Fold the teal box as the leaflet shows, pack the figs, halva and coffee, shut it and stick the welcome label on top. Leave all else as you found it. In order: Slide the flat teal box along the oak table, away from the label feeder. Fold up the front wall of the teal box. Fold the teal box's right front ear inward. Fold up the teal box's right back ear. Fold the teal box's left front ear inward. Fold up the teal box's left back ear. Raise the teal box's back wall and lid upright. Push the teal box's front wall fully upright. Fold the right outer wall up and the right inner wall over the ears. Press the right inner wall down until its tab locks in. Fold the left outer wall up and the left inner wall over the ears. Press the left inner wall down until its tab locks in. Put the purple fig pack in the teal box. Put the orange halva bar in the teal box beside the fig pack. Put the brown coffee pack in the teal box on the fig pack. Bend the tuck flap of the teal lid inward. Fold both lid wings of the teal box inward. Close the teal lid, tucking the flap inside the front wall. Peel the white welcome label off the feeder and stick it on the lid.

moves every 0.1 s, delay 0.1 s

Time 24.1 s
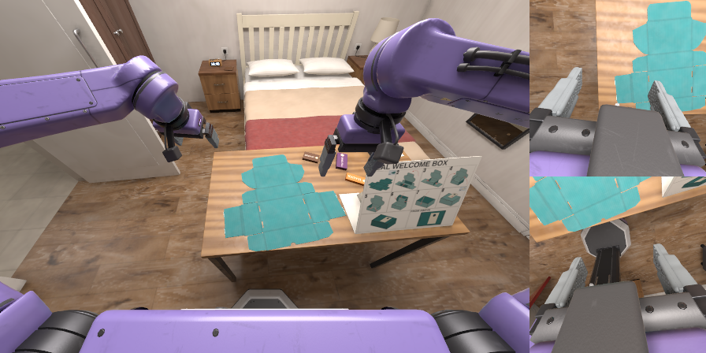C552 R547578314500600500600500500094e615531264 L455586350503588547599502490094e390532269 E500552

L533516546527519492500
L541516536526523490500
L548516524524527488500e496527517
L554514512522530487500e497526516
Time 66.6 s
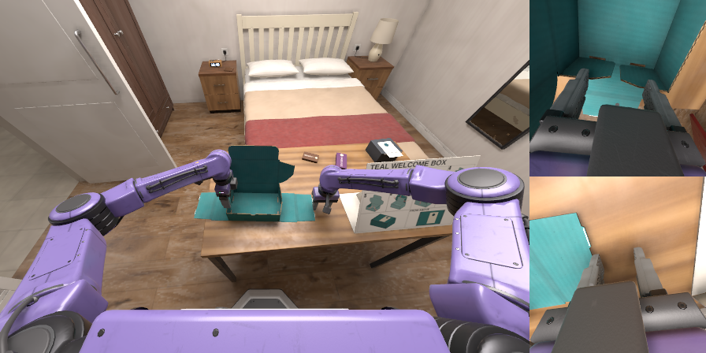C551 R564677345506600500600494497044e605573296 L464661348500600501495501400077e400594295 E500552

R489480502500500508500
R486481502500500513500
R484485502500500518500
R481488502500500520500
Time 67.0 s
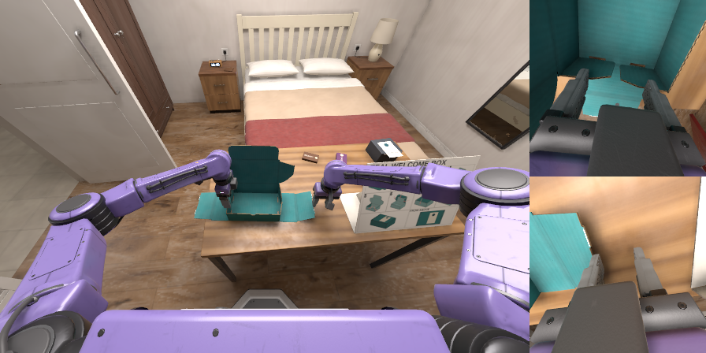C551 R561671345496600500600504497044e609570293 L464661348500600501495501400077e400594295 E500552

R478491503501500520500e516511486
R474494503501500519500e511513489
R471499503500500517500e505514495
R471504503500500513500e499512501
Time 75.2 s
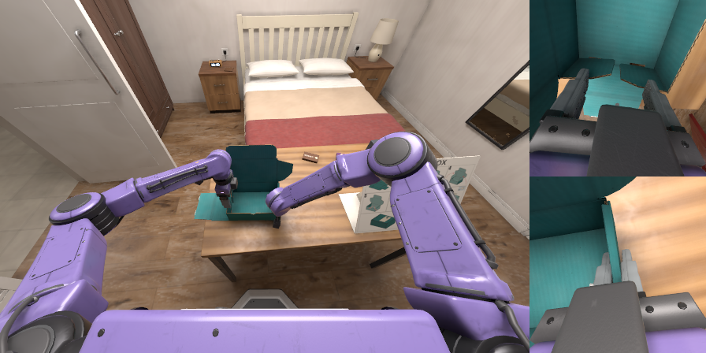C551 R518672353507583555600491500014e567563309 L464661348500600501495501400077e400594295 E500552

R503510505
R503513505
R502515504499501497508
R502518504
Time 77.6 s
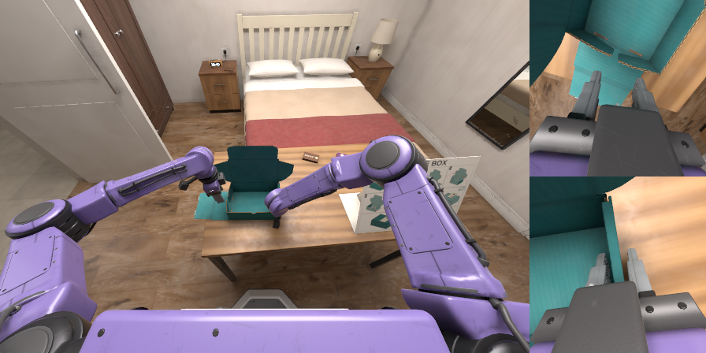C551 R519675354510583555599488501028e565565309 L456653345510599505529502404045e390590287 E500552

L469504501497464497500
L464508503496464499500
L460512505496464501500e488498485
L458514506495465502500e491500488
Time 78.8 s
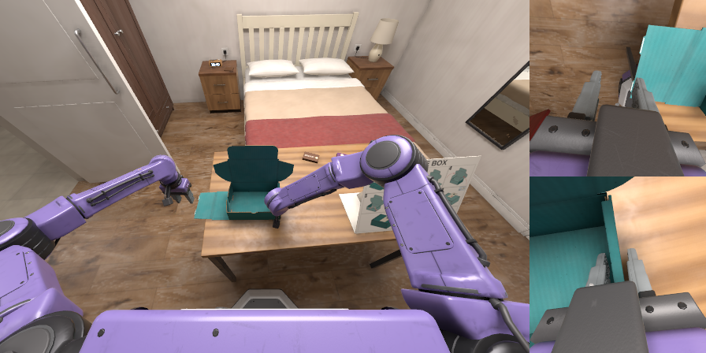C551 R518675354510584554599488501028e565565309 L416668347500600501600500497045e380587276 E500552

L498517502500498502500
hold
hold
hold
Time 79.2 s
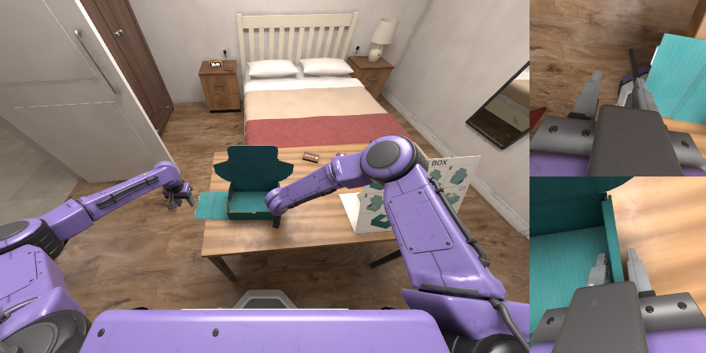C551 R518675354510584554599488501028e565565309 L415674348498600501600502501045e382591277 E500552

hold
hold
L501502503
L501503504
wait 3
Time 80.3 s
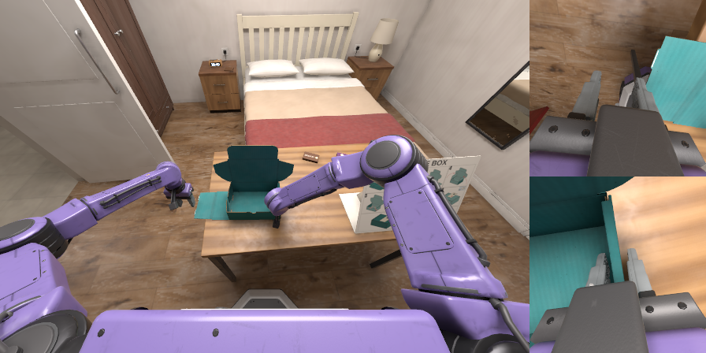C551 R518675354510584554599488501028e565565309 L415676348496600500600504501045e383591278 E500552

L506506502
L508503502
L507501502
L506500502
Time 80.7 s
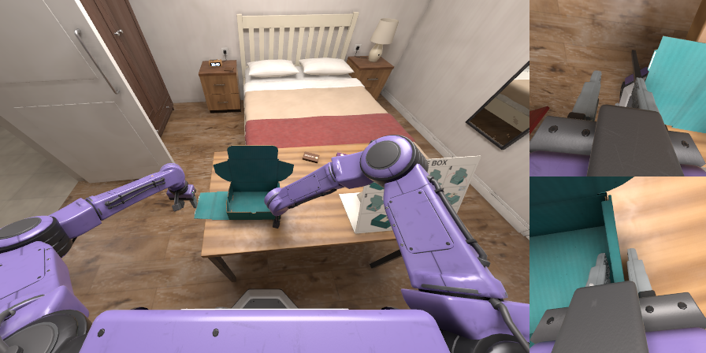C551 R518675354510584554599488501028e565565309 L417678348495600500600505501045e384592279 E500552

L504497502
L505492502
L506487502500500499500
L508483502500500497500
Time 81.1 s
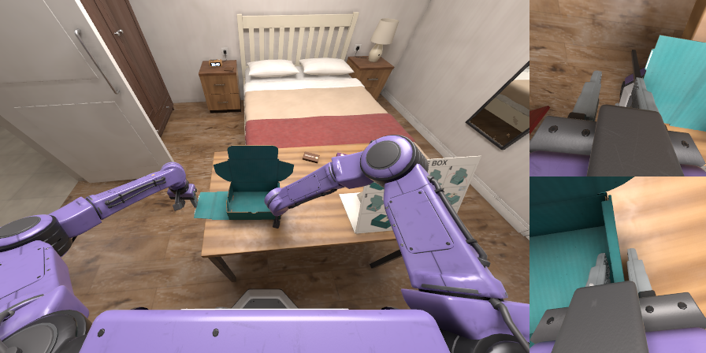C551 R519675354510584554599488501028e565565309 L418676348494600500600506501044e384591280 E500552

L510481502500500492500
L513482502500500486500
L516485502500500482500
L518488502500500480500
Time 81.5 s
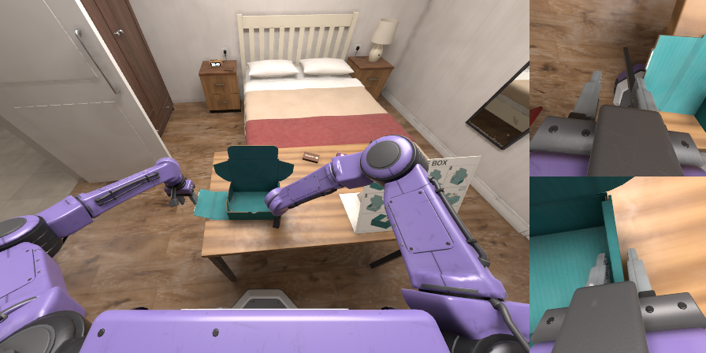C551 R519675354510584554599488501028e565565309 L420670348504600500600496501044e382589278 E500552

L522491502500500480500e496505492
L525494503500500481500
L528500503500500484500
L529507503500500487500
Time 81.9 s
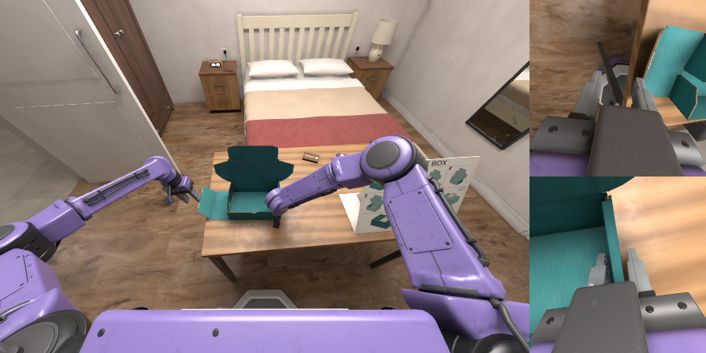C551 R519675354510584554599488501028e565565309 L426666348526596501596474501044e380589275 E500552

L526518502499500493500
L519523503499500501500
L510524502499500512500
L505523502500500521500
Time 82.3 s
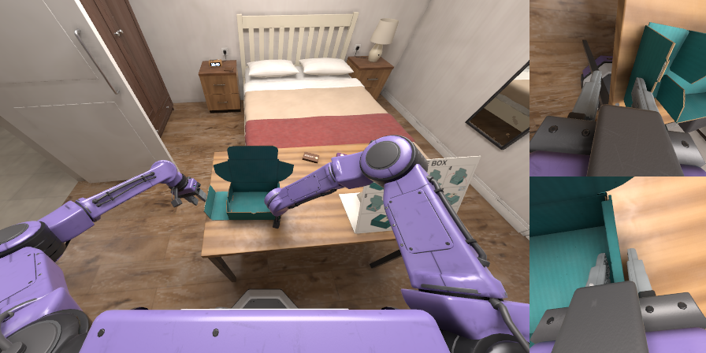C551 R519675354510584554599488501028e565565309 L434671348532595500595468501045e382592276 E500552

L502521502500500525500e517504520
L503518502500500525500e519505521
L505511503500500518500
L506505503
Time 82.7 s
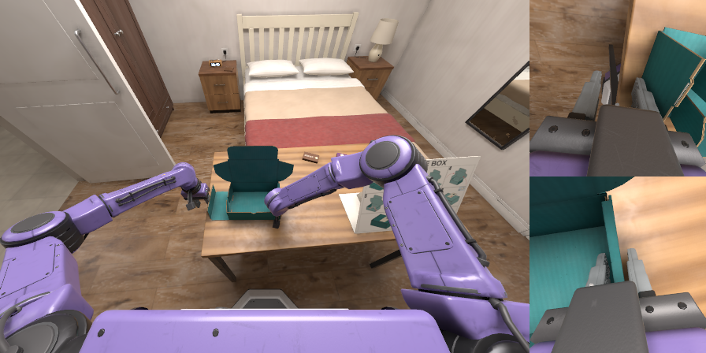C551 R518675354510584554599488501028e565565309 L435677348506600500600494501044e387593283 E500552

L507498502500499501500
L507493502500500495500
L509487502500500487500
L512483502500500481500
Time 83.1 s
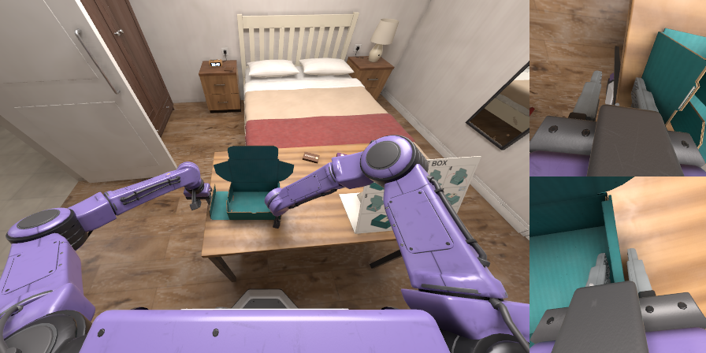C551 R519675353510584554599488501028e565565309 L436676348504600500600496501043e389593284 E500552

L516480503500500477500
L520479505500500476500
L525477506500500476500e493503490
L528478508500500477500e496505492
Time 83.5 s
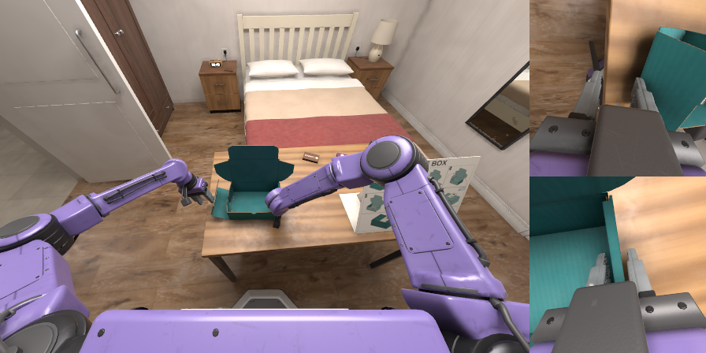C551 R519675354510584554599488501028e565565309 L440669349529596500596471501044e385591280 E500552

L531480508500500478500e500507497
L534482509500500481500e503506501
L539485509500500485500e507506506
L542490508500499490500e511507511
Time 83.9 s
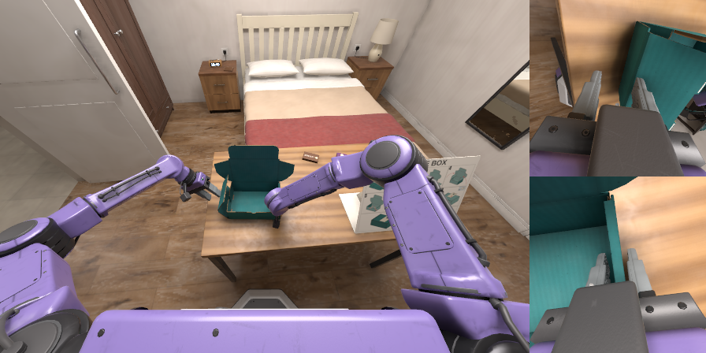C551 R519675354510584554599488501028e565565309 L450661350552586500586448500045e384593279 E500552

L541497507e513507512
L535504506500499499500
L525510505502499507500
L517514505505497515500
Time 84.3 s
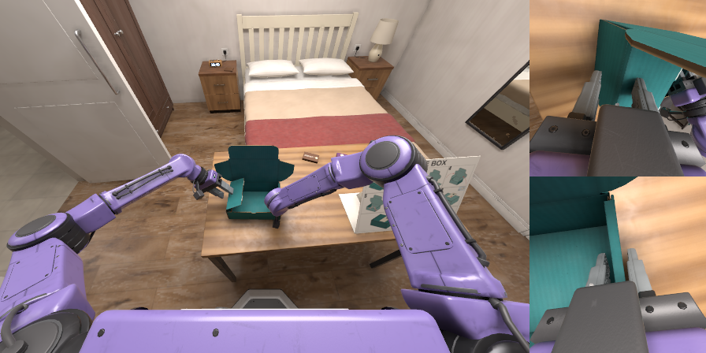C551 R518675354510584554599488501028e565565309 L464660352557582501582443501045e388596283 E500552

L510517504509495521500
L505518503513494523500e506495509
L502518502516494524500e506498507
L501517502518494524500
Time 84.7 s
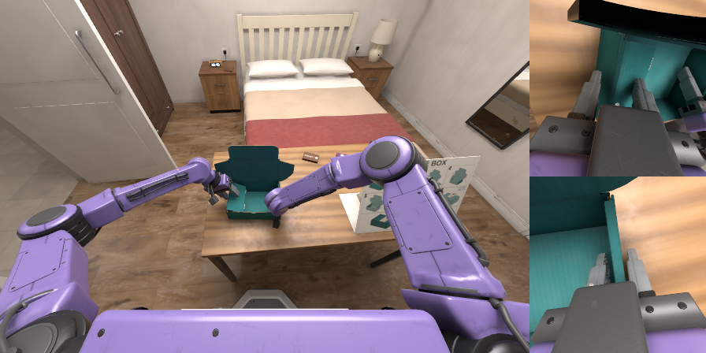C551 R518675354510584554599488501028e564565309 L467665353535593514594465501045e391594287 E500552

L500515503520495523500
L498515503522496524500
L489513505523498525500
L482509506523500525500e508510503
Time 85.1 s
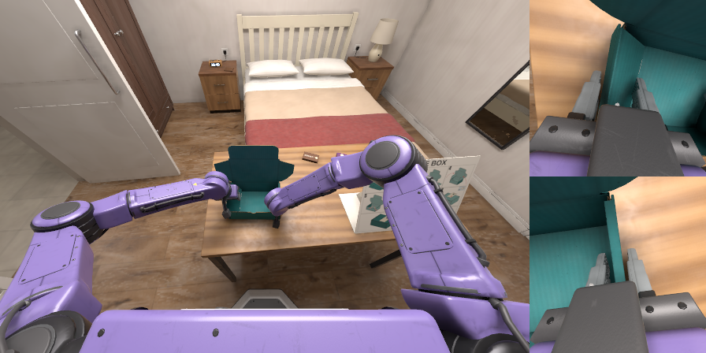C551 R518675354510584554599488501028e564565309 L467670352507592538600492501045e394594290 E500552

L483505506517500519500
hold
hold
hold
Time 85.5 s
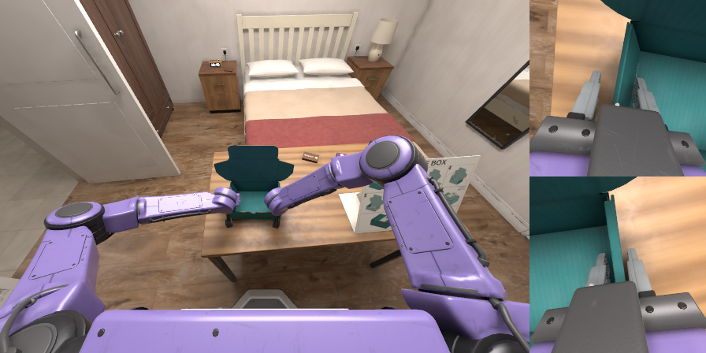C551 R518675354510584554599488501028e564565309 L463671353490583555599511501046e396597291 E500552

hold
hold
hold
hold
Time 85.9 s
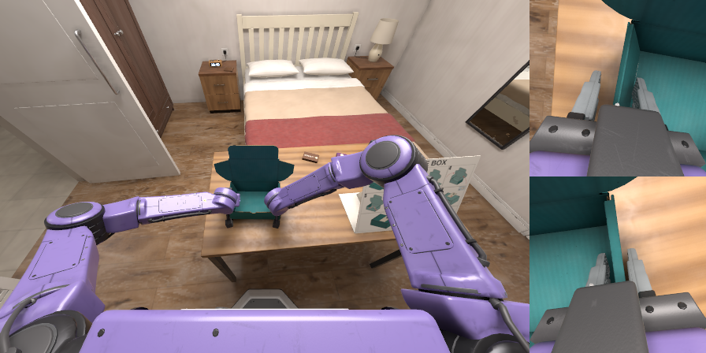C551 R518675354510584554599488501028e564565309 L463671353490583555599512501046e397597291 E500552

hold
hold
hold
hold
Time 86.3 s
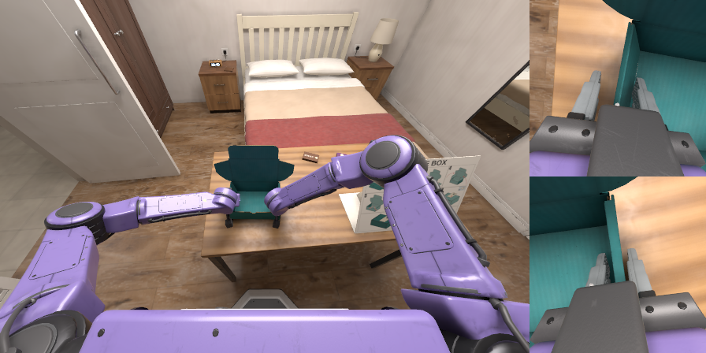C551 R518675354510584554599488501028e564565309 L463671353490583555599512501045e397597291 E500552

hold
hold
L497502507500501501495
L497503509500502501500
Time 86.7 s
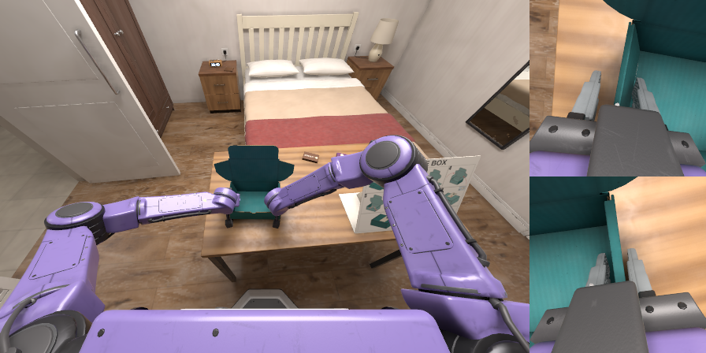C551 R518675354510584554599488501028e564565309 L463671353490583555599512501045e397597291 E500552

L497502509500501501495
hold
L496502506500500501495
hold
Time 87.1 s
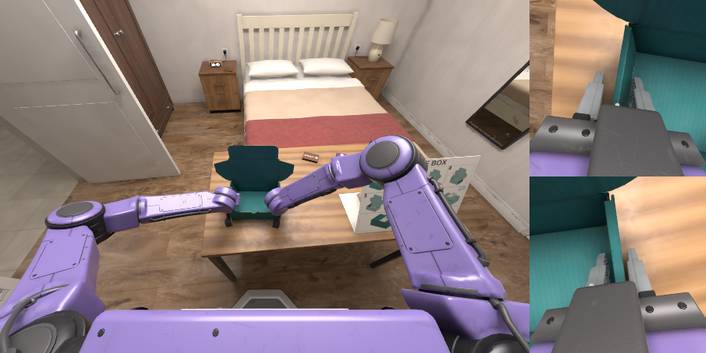C551 R518675354510584554599488501028e564565309 L463671354491583555599512499034e397597291 E500552

L495502505500500501495
hold
L495501505499499501495
hold
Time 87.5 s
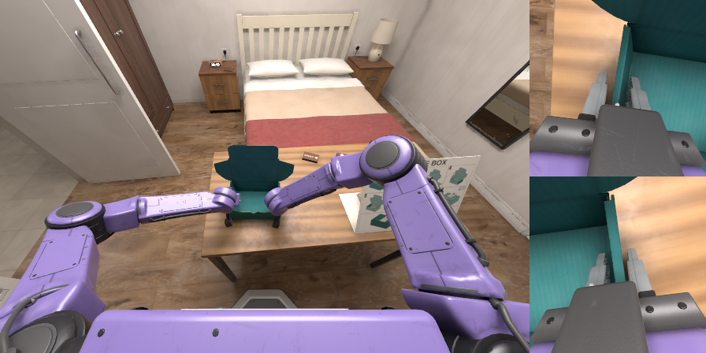C551 R518675354510584554599488501028e564565309 L463671354492583555599511498026e397597291 E500552

L495501505500499501495
R502511502503500500500
L494501505500499501495
hold
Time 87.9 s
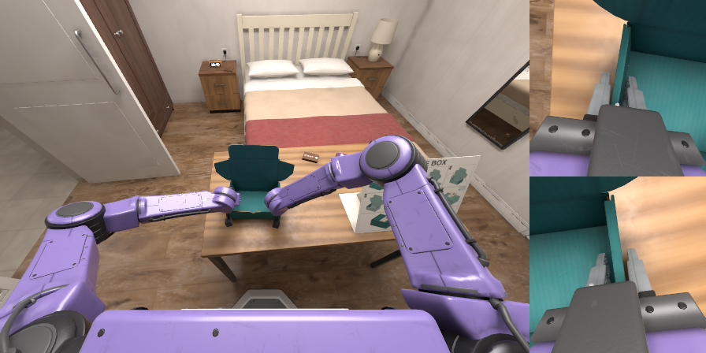C551 R518675354510584554599488501028e564565309 L463671354492583555599511498020e397597291 E500552

L495501505500499502495
hold
L495502504500499502495
hold
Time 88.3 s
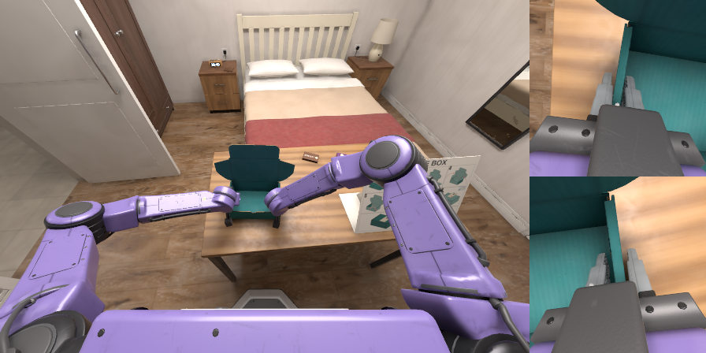C551 R518675354510584554599488501028e564565309 L463671354492583555599511498016e397596291 E500552

hold
L495502504500499502495
L496502504500499502495
L496502504500499502504
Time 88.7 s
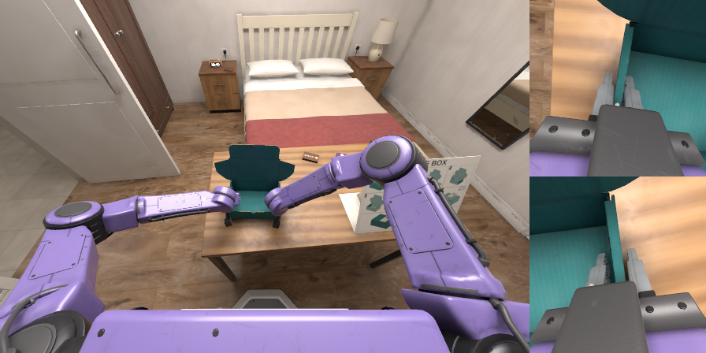C551 R518675354510584554599488501028e564565309 L463671354492583555599510498015e396596291 E500552

hold
hold
hold
hold
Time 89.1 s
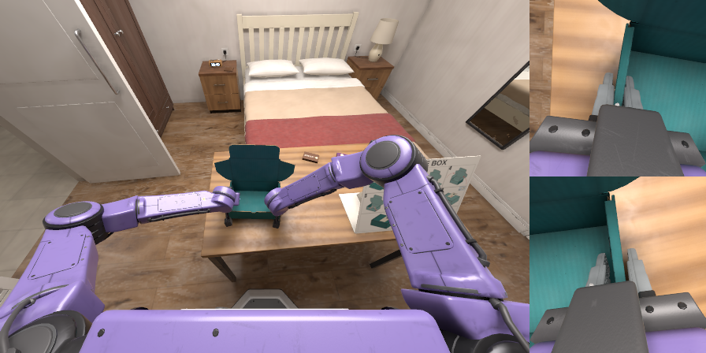C551 R518675354510584554599488501028e564565309 L463671354493583555600510498014e396596291 E500552

R501512502503501500522 L496505505500500503508
R501507502 L496509506500501503500
R502487502 L497513506
R502462501 L497514505
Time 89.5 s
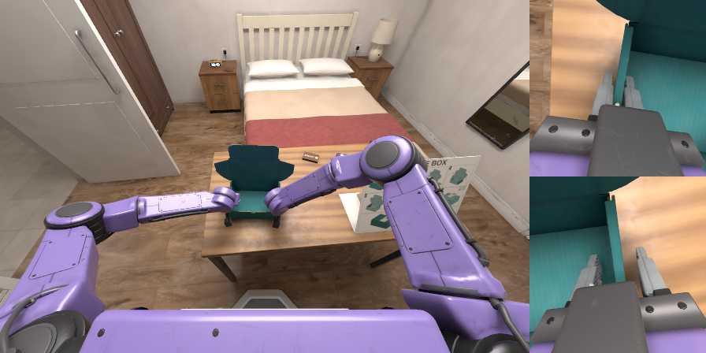C551 R518675354510584554599488500050e564565309 L463672355493583555599510497016e397597291 E500552

R503439501502500500500e518456490 L497517503499499503508
R505430497500500501500 L497520501499499503500
R514432492497500501500 L497518501
R523437488494500502500
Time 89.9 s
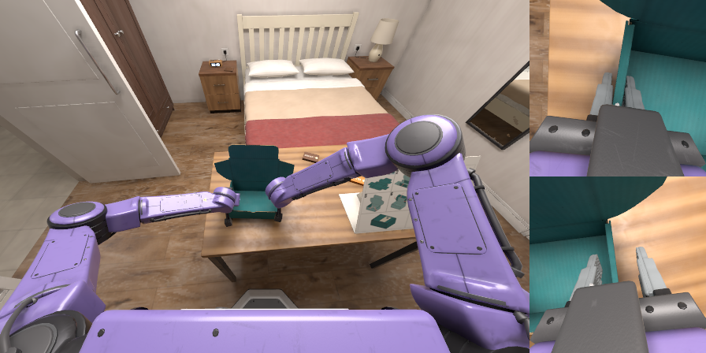C551 R520655353510583555599488500050e569552306 L463674356493583555599510497017e397597291 E500552

R532442484491501503500e551458467 L497516502500500502508
R537445481490501504500e558466461 L498515502501500502500
R539446479489501504500e560474456
R539446478489501504500e559481452
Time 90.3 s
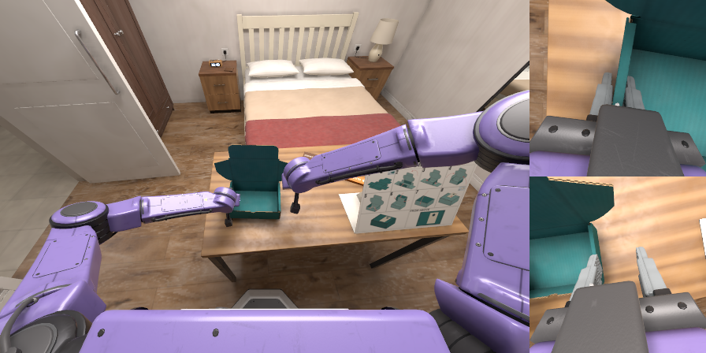C551 R532634346508587548600491500050e585536295 L463675355492584554599511497018e398597292 E500552

R539446478488501504500e556488450
R540446478488501504500e552495448
R540446478488501504500e547501448
R539446478488501504500e542506450
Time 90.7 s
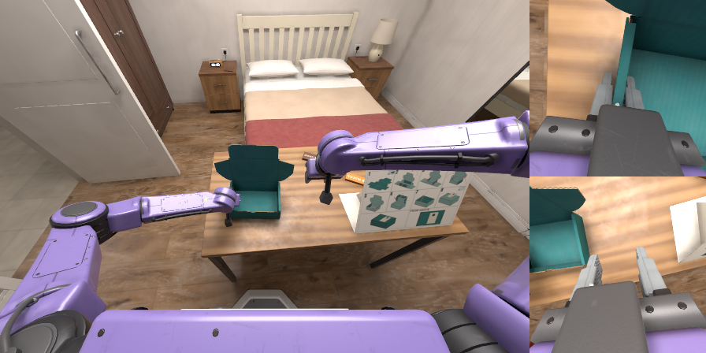C551 R546615338504593537600495500050e605531278 L463675356492584554599511497018e398597292 E500552

R539446478488501503500e536510454
R536449480489501503500e532518463
R525465487492500503500e522517477
R512483495e511511490
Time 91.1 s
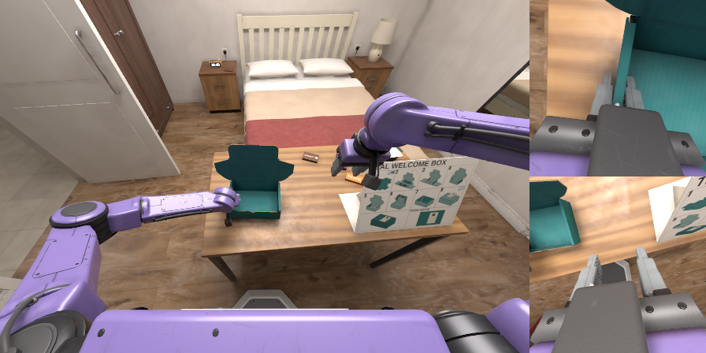C551 R560596330501597525600499499050e619535261 L463675356492584554599511497018e398597292 E500552

hold
hold
R499500503499500500500
hold
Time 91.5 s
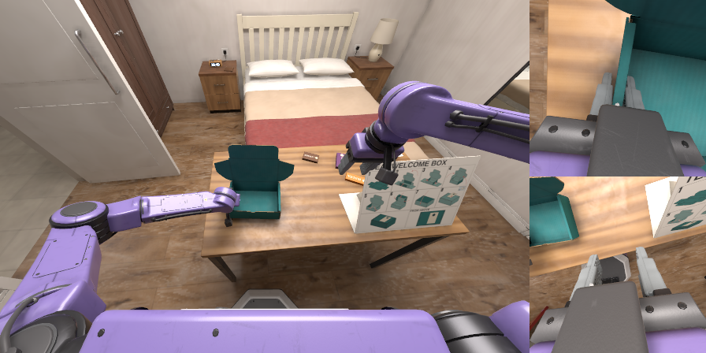C551 R562594328500597523600500499050e622537259 L463675355492584554599511497018e398597291 E500552

L498513502502500501532
R499501503
hold
hold
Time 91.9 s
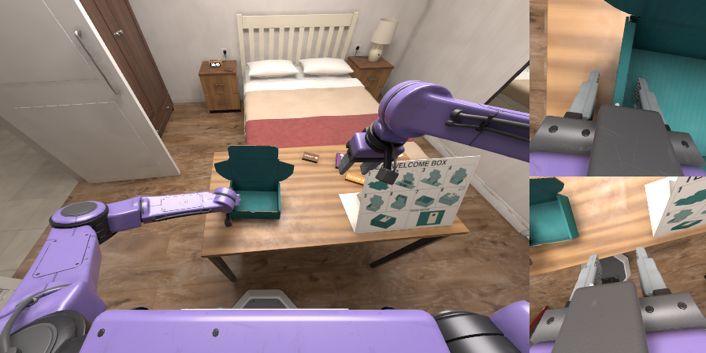C551 R562593328500597523600500499050e622537258 L463675355492584553599511497050e398597291 E500552

hold
hold
L498507503
L498485503e495498497
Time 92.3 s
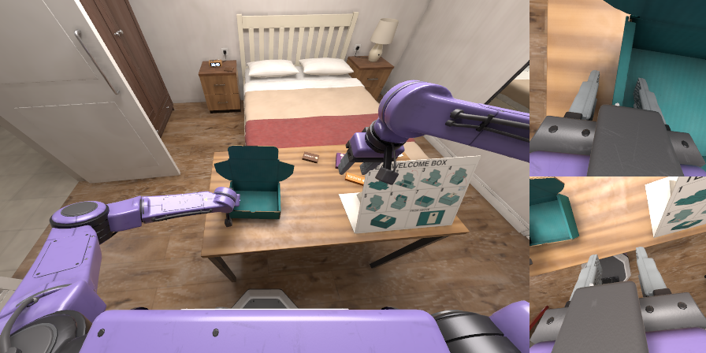C551 R562593328500597523600500499050e622537259 L463675355492584553599512497050e398597291 E500552

L498459503e489486497
L498435502502500500500e485475497
L497424497500500500500e483469496
L492425489497499499500e481468492
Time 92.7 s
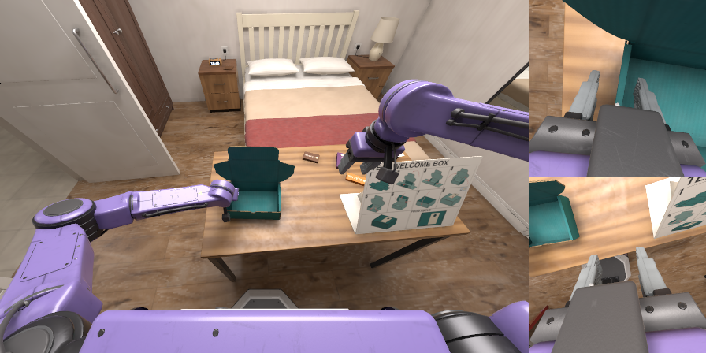C552 R562593328500598522600500499050e622537257 L462661354492584554599512497050e395593289 E500552

L486428483493499498500e478467487
L480431478490499497500e476467482
L477433474488499497500e476467479
L476433471487498496500e478468478
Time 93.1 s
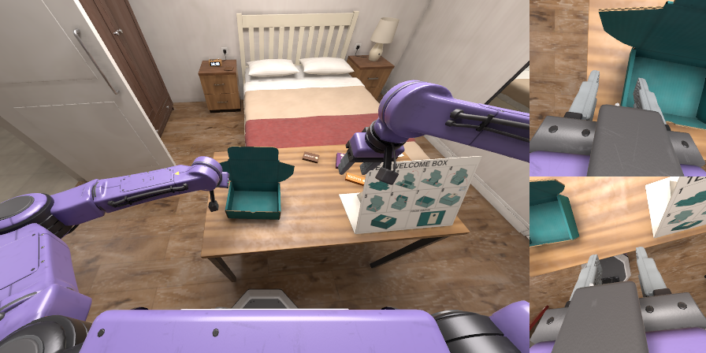C552 R562594328500597522600500499050e622537257 L457636349493588548600509498050e387582285 E500552

L476433470487498496500e481470476
L477433470487499496500e483471476
L477433470486499496500e486474478
R500501500 L476433470486499496500
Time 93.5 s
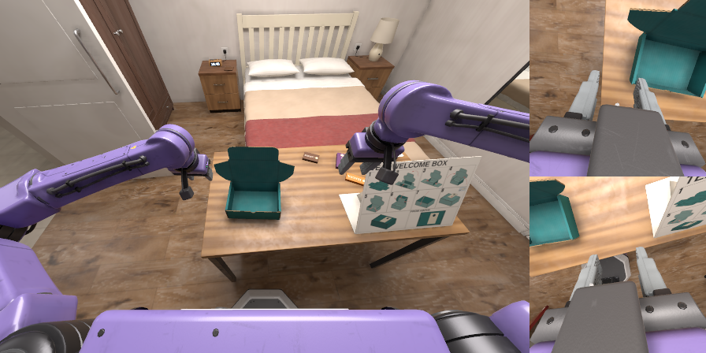C552 R562594328500597522600500499050e622537258 L449613339496594535600505499050e380571277 E500552

L477436472487499496500
L485454480491499497500
L493476489
hold
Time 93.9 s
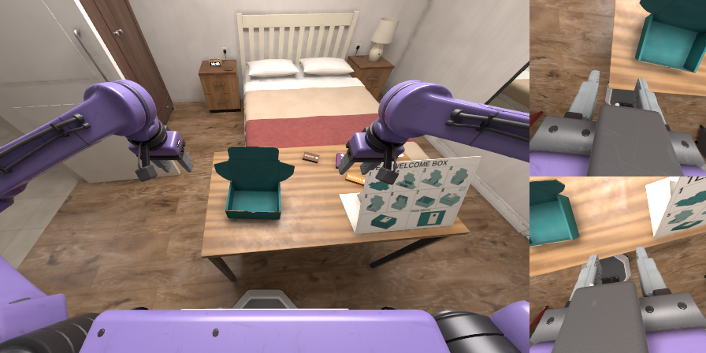C552 R562593328500597522600500499050e622537258 L442593331500597523600500500050e377563271 E500552

hold
hold
hold
hold
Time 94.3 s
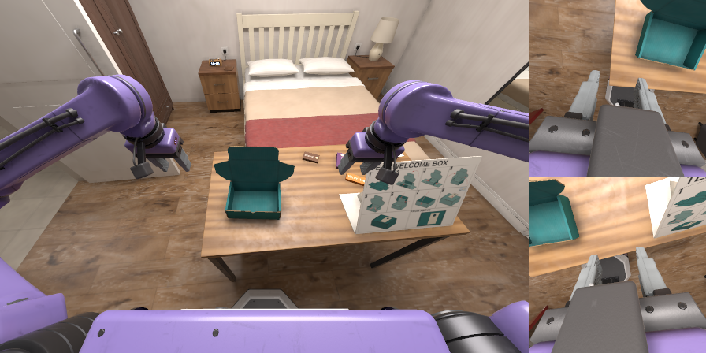C552 R562594328500597522600500499050e622537257 L441592330500598521600500500050e377562270 E500552

L500499499
L499499498
L499499498
hold
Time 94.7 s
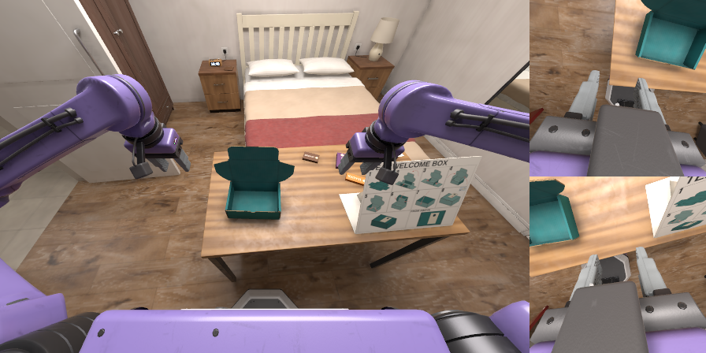C552 R562594328500597522600500499050e622537257 L441592330500598521600500500050e377562270 E500552

hold
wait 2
B500500496
B500500489
B500500479
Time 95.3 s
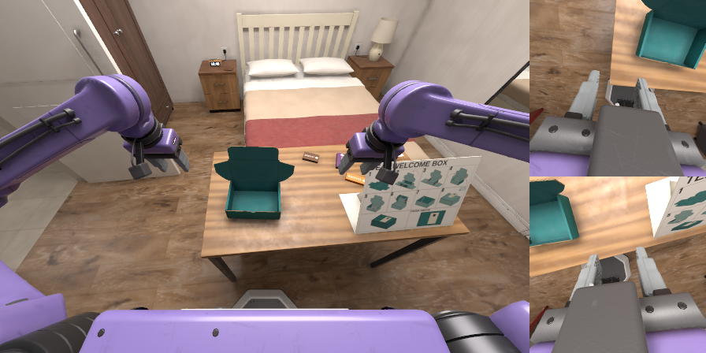C552 R562594328500597522600500499050e622537257 L441592329500598521600500500050e377562270 E500552

B500500469
L502500500 B500500460
R502500499 B500500452
B500500444
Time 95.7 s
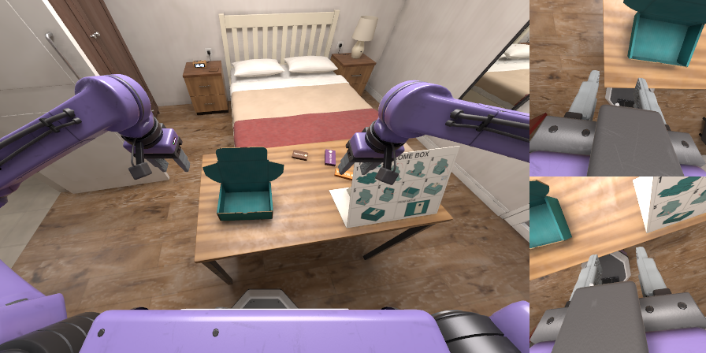C552 R562594328500597522600500499050e622537257 L441592329500598521600500500050e377562270 E500552

B500500437
L501499500500501500500 B500500432
B500500428
R501500500 B500500424
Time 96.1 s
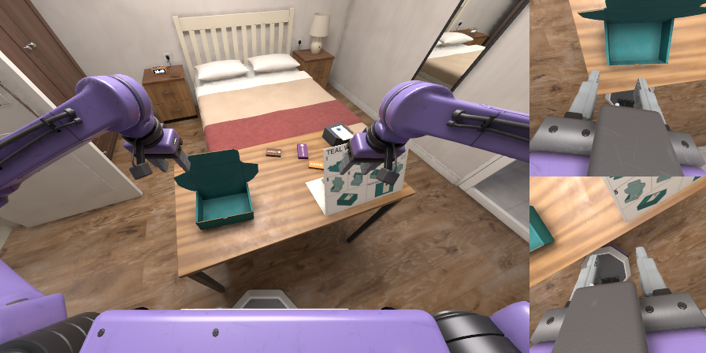C552 R562594328500597522600500499050e622537257 L441592330500598521600500500050e377562270 E500552

B500500420
B500500418
L501500499 B500500418
R500500499 B500500419
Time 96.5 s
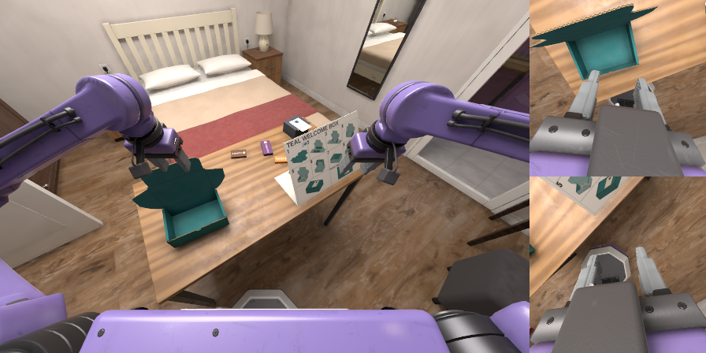C552 R562594328500597522600500499050e623537257 L442592330500598521600500499050e377562270 E500552

B500500421
B500500424
B500500428
B500500433
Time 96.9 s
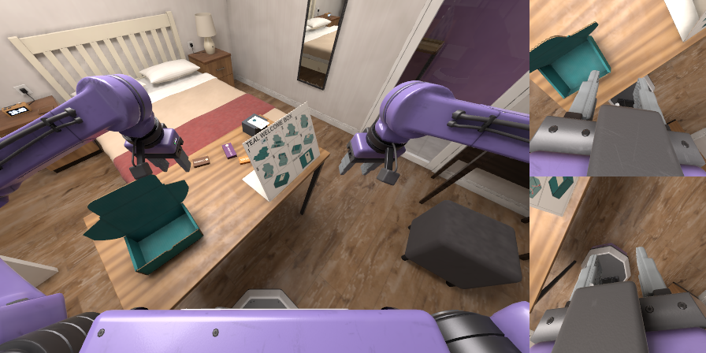C552 R562594328500597522600500499050e622537257 L442592329500598521600500499050e377562270 E500552

L499500500 B500500439
B500500447
R499500500 B500500454
B500500462
